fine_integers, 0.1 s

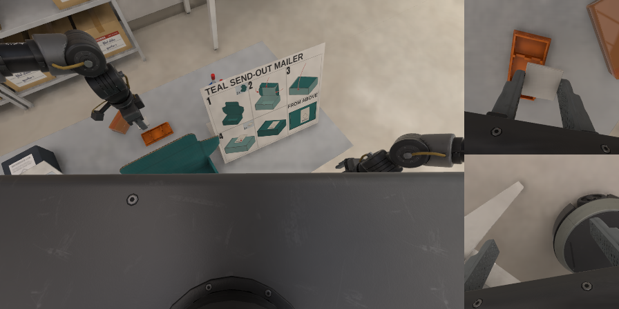R 265 -427 750, 0 0 -100, -100 0 0, 110. L 468 328 868, 0 0 -100, 86 51 0, 40. Base. Camera 105 0 1489, 35 0 -94, -1 -100 0
26475,-42665,74955,22186,-22225,45,11000,46779,32844,86797,15612,27239,15,4038,0,0,0

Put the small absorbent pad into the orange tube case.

26491,-42685,74916,22187,-22224,36,11000,46589,32236,85986,15620,27235,12,3755,14,0,-6
